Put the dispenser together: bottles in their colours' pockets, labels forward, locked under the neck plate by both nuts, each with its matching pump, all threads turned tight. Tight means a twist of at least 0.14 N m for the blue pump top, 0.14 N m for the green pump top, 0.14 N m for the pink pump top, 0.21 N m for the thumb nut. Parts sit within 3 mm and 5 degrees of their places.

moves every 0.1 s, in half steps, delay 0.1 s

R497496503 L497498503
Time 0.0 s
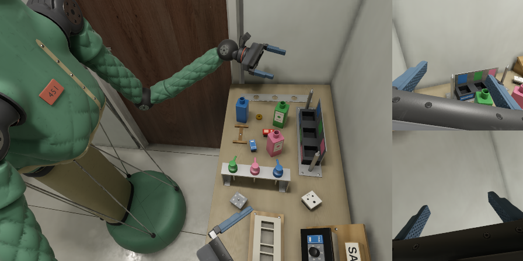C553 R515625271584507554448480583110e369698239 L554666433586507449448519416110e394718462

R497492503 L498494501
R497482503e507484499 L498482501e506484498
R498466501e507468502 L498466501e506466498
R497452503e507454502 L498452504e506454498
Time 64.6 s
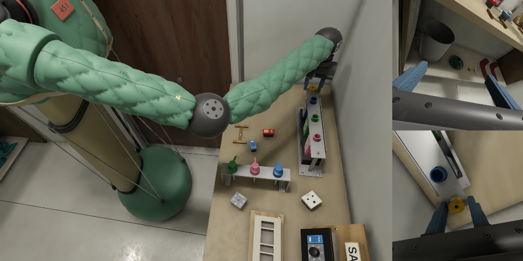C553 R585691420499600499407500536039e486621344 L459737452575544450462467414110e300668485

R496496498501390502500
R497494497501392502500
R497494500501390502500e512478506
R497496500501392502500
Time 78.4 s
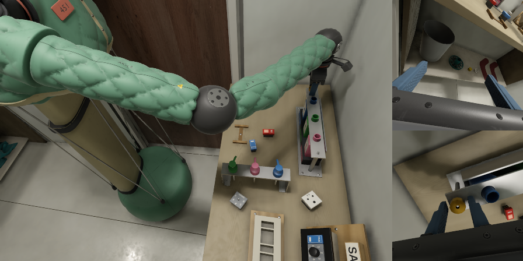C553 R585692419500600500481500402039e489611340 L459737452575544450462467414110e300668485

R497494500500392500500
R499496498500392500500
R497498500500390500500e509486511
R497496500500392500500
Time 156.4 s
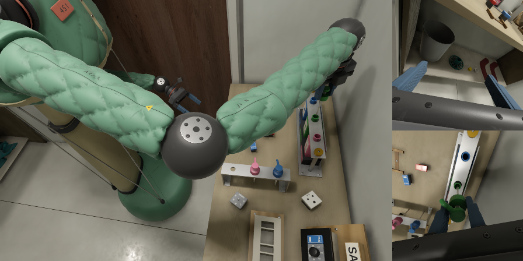C553 R578662384500600500595500532031e483590303 L459737452575544450462467414110e300668485

R498552501499466498500
R497558503500464500500
R498556504502464499500
R498552501500464497500e505518519
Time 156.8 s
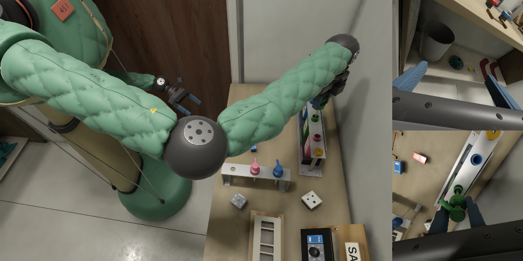C553 R578674384499600501583500555031e483595305 L459737451575544450462467414110e300668485

R498550501499468498500
R498540501500478500500
R497530503500490500500
R498520501
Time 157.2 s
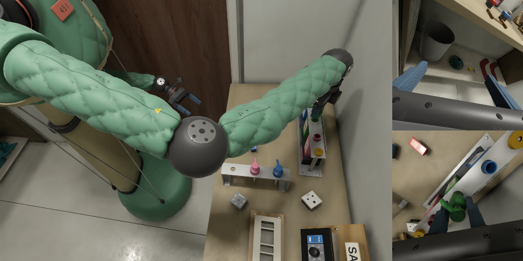C553 R578685384499600501570500572031e483598307 L459737452575544450462467414110e300668485

R497514503
R497508503
hold
hold
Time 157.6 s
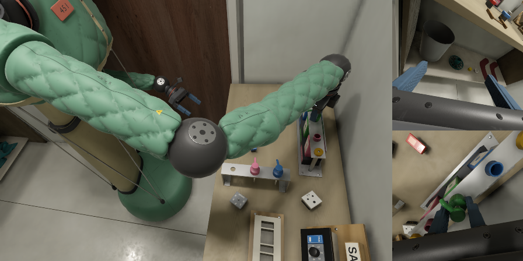C553 R578688384500600501568500573031e482600308 L459737451575544450462467414110e300668485

R498500501500544500500
R498500501500588500500
R498500501500610500500e499520511
R498500501500612500500
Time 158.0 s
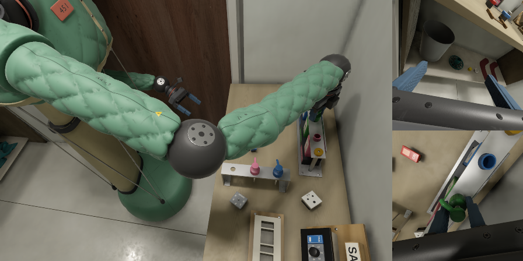C553 R578688384500600501587500550031e482602308 L459737452575544450462467414110e300668485

R497500503500616500500e500518513
R497500503500614500500
R497500503501614502500
R497500503501614502500e500520513
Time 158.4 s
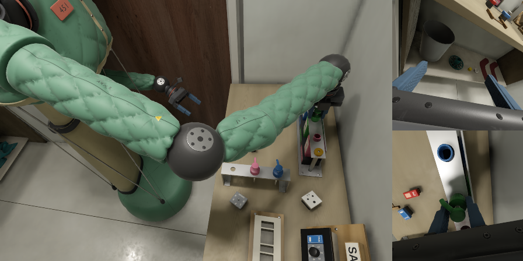C553 R578688384500600500596500472031e481605308 L459737452575544450462467414110e300668485

R497500503500616503500
R497500503501614502500
R497500503501614502500
R497500503501612502500e496524514
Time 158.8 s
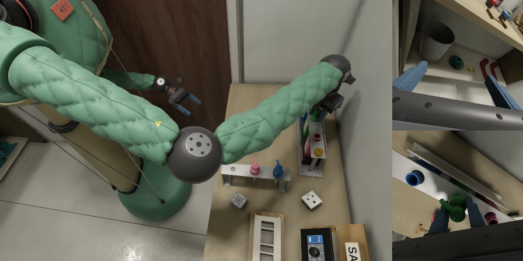C553 R578688384500600500546500411031e479609309 L459737452575544450462467414110e300668485

R497500503501612502500
R497500503501614502500
R497500503501614502500e497524515
R497500503500616500500
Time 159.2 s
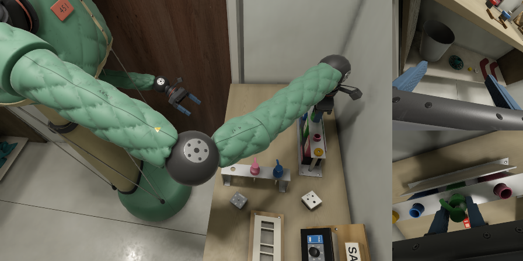C553 R578689384500600501469500405031e477613310 L459737452575544450462467414110e300668485

R497500503500616500500
R497500503500608500500e497526518
R497500503500568500500
R498500504501528502500
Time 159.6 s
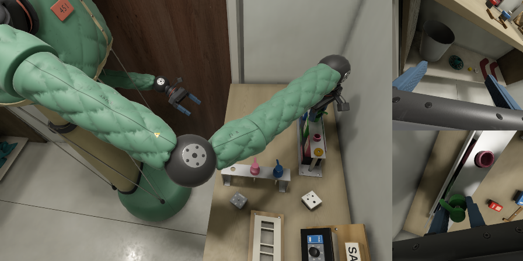C553 R578689384500600500410500456031e476618311 L459737452575544450462467414110e300668485

hold
hold
R497500503500492500540
R497500503500478500540
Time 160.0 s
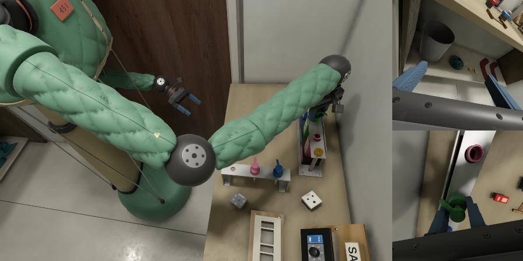C553 R578689384500600501405500467031e475619312 L459737451575544450462467414110e300668485

R497500503500446500540
R497498503500414500536e511480501
R498494501500396500500
R498494501500392500500
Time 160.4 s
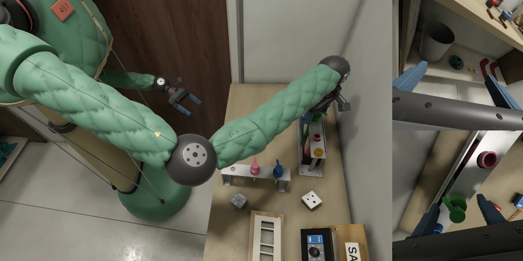C553 R578690384500600501423500436071e476617311 L459737452575544450462467414110e300668485

R498496501502392499500e513480503
R498496501502394499500
R498496501500392500500
R497498503500392500500e512480506
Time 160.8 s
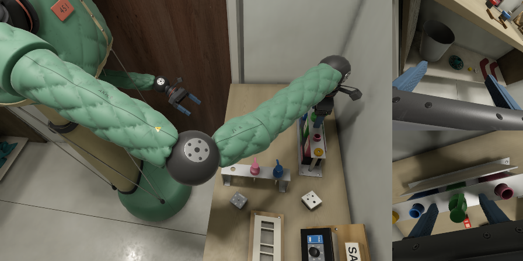C553 R578689384500600501488501401078e478612310 L459737452575544450462467414110e300668485

R498494501500394500500
R498494501499394498500
R498496504502394499500e511484507
R497496503502392499500
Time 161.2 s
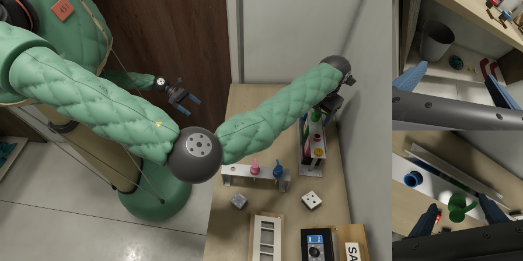C553 R578689384500600500561501420078e480608309 L459737452575544450462467414110e300669485

R498496501500394500500
R497498503499392498500e510486510
R500496503499394498500
R498496501500394500500
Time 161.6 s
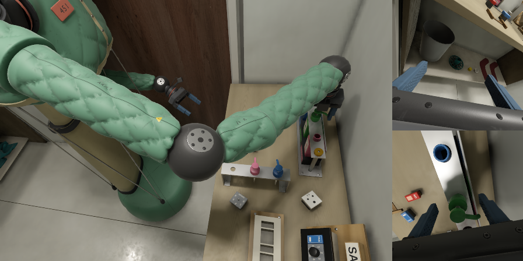C553 R578689384500600501599501485078e481604309 L459737451575544450462467414110e300668485

R497496503500392500500e510488510
R497494503499400498500
R497494503499434498500
hold
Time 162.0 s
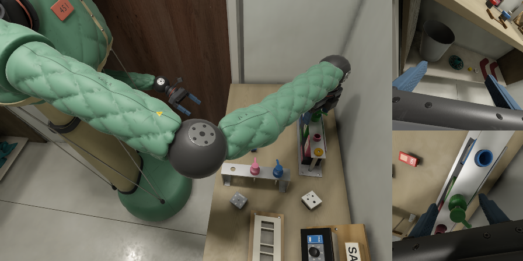C553 R578689384500600500583500556078e482601308 L459737452575544450462467414110e300668485

R498496501500496500500
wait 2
R498498501500500500460
R498498501500500500460
R497496503500500500460
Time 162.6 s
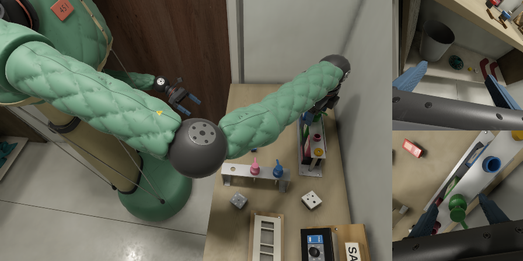C553 R578689384500600500576500565078e482601308 L459737452575544450462467414110e300668485

R498496504500500500460
R500496503500500500473
hold
R497496503
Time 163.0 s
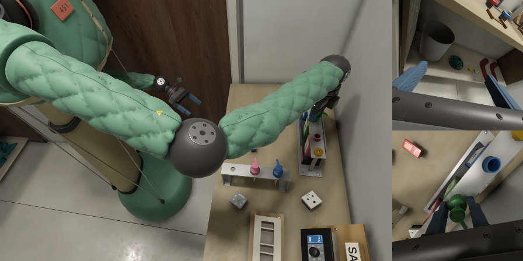C553 R578689384500600500576500565038e482601309 L459737452575544450462467414110e300668485

hold
hold
hold
R498496501500508500492
R498496501500544500500
